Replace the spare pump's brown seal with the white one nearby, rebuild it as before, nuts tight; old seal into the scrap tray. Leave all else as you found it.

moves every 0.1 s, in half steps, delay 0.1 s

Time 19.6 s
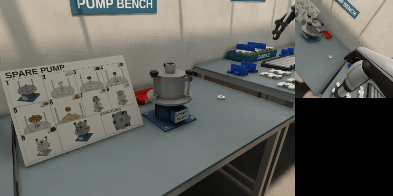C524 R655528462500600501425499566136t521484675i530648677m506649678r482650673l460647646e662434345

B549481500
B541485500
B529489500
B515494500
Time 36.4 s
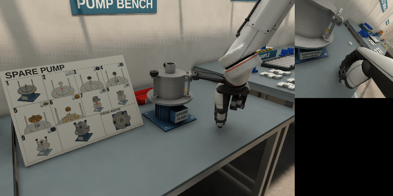C524 R568598409500600500536500593022t521544676i533588678m509588678r486561579l469559572e609442366

R502524499t501514496i499494498m500492497
R502512499t500506499i500497499m500497499
Rt500499500i500501500m500501500
Rt500499500m500501500
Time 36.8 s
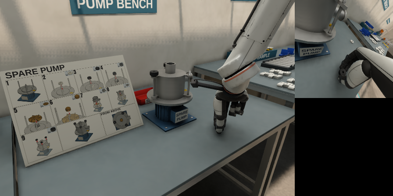C524 R568603409500600500536500593023t521544676i534588678m509588678r486561579l469559572e603445368

Rt500499500i500502500m500502500
Rt500498500i500502500m500502500
Rt500496500i500505500m500505500r500500501l500500501
Rt500493500i500507500m500507500r500500504l500499502
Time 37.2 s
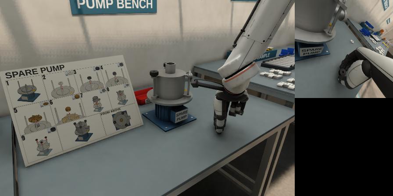C524 R568603409500600500536500593028t521541676i534590678m509591678r486561579l469559572e603445368

Rt500495500r500497508l501497507
Ri500504500r500495507l502496507
R503500501r500497508l501498507
R503504501r499501505l500499505
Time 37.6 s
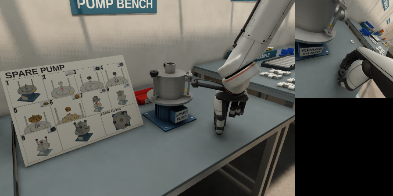C524 R568603409500600500536500593040t521536676i534597678m509598678r486557587l470556579e603445368

R503508501r500501504l500501504
R500508500r500500503l501500503
Rl501500502
Rt501499501
Rr500499501
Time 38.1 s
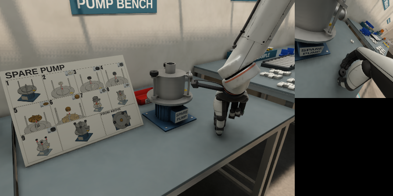C524 R568604409500600500536501593040t520536676i533598678m509598678r486558593l470555585e603446368

hold
R503498501t502498501i500500501
R503486501
R502462499t501499500
R502438499502498499500m500501500
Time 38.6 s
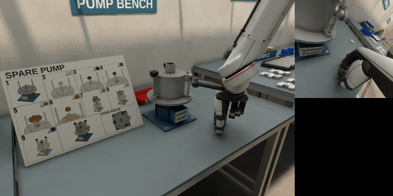C524 R568603409500600499536501593042t522535677i534598679m509598678r486557594l470555585e604445368

R503418501500494500500t499497500i500503500m500503500
R501404502500490500500t499497500
R501398502500488500500
R502396499500486500500
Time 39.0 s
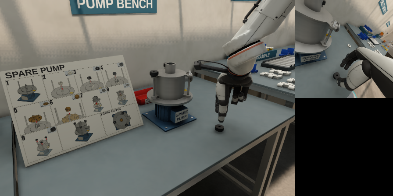C524 R568586409500600500532500595046t521533677i534600679m509600678r486557594l470555585e620438364

R499398503500486500500
R495396507499486498500
R484400517499486498500
R472408530500486500500
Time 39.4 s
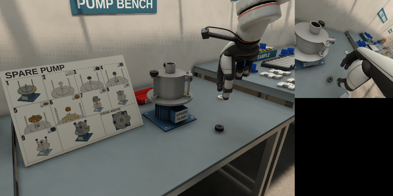C524 R568564410500600500522500598048t521532677i534601679m509601678r486557594l470555585e643433359

R458422546500486500500
R445436556500484500500
R435454566500486500500
R429470572500488500500
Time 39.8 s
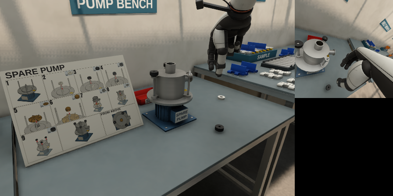C524 R559547418500600499511501599048t521532677i534601679m509601678r486557594l470555585e648433358

R428480574502488499500
R428482574503488501500
R429482573502488504500
R428484574502488504500
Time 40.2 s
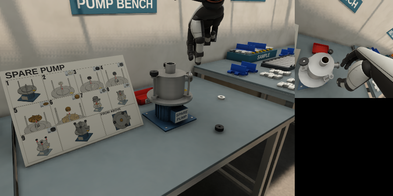C524 R544541434501600499502501600048t521532677i534601679m509601678r486557594l470555585e634434364

R429486573504488503500
R428490574504486503500
R441512561502486504500
R455538545502488504500
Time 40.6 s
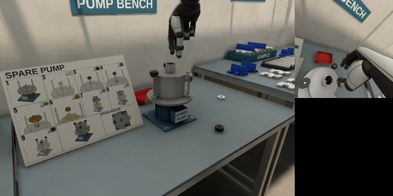C524 R528538449501600499492501600048t521532677i534601679m509601678r486557594l470555585e621438372

R477552525502492504500
R493550508502494504500
R502540499
R504530498
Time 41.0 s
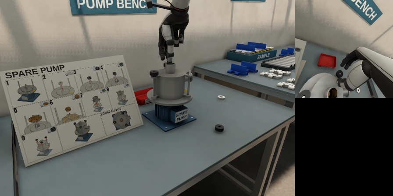C524 R521548456501600499485501599048t521532677i534601679m509601678r486557594l470555585e614442378

R502516499
hold
hold
hold
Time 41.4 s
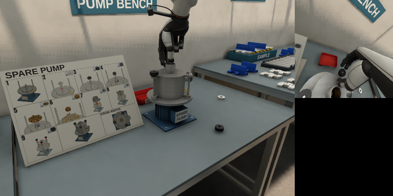C524 R521552456500600500485500599048t521532677i534601679m509601678r486557594l470555585e612443378

R500498513
R500498527
R515498535
R527496536
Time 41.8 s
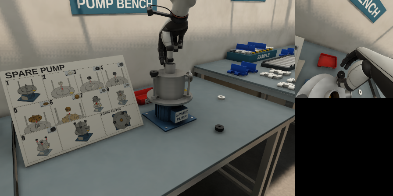C524 R521552460500600499485501599051t521529677i534601679m509601678r486557594l470555585e612443379

R522498543t499506499
R504498547t500510498i500500499
R479496539t503513498
R462496522t506513499
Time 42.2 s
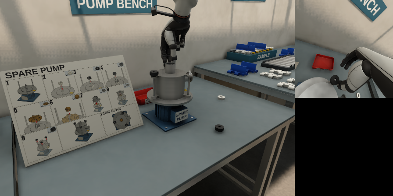C524 R524552468500600499484501599052t516527676i534600678m509601678r486557594l470555585e612444383

R458498496t507507500
R462498477t509502501
R479498459t506496501
R503500452t504493501
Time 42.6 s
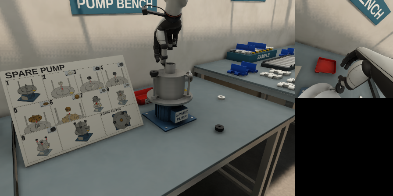C524 R515552467500600500484500599038t523541675i534601678m509601678r486557594l470555585e607447385

R526498458t500490501
R543500474t496488502
R548502498t491489502
R547502521t488494501
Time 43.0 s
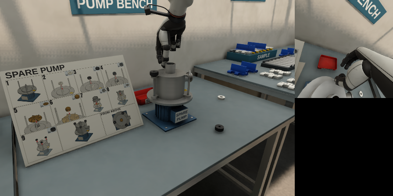C524 R520551460499600500485500599049t531530677i534601678m509601678r486557594l470555585e610444380

R527500540t488501499
R504498547t492507499
R479498539t497510499
R462498523502500499500t502512499
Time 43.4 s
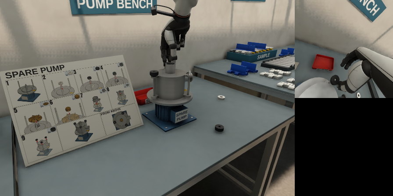C524 R524552468500600499485501599056t514523677i534601678m509601678r486557594l470555585e612444382

R456496497t506510499
R458496474t511506500
R476498456t511498501
R502502450t509492502
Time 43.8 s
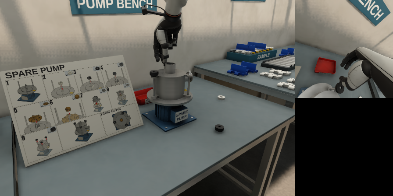C524 R515551467500600500484500599036t518543674i534601678m509601678r486557594l470555585e607447385

R525502456t505486503
R544504471t499484503
R550504497t494485503
R547502523t490491501
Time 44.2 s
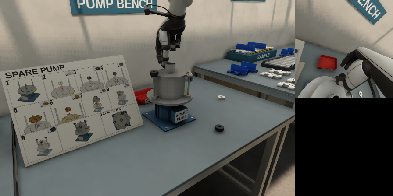C524 R520552460500600500485500599049t531531677i534601678m509601678r486557594l470555585e610444380

R528500542t489499500
R505498547t491505499
R479496539t496510499
R461496524t501513499
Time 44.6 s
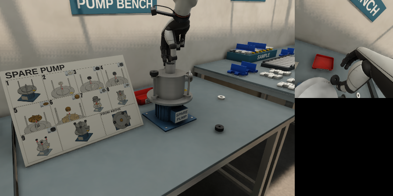C524 R524552468500600500484500599059t515520677i534601678m509601678r486557594l470555585e612444382

R454496498t507513500
R456496475t513510500
R476498456t514501501
R500502446t512493502
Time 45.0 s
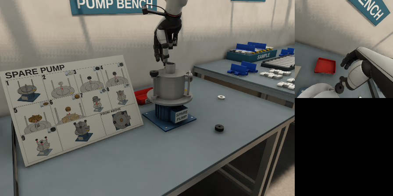C524 R515551468500600500484500599036t518543674i534601678m509601678r486557594l470555585e607447385

R525504456t506487503
R542504472t500484503
R548502498t494486502
R547500521t491491501
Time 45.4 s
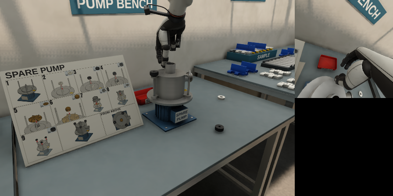C524 R520551460500600500485500599049t532531677i534601678m509601678r486557594l470555585e610444380

R527502540t491499500
R504502547t494505499
R479500539t498508499
R460498522t503510499
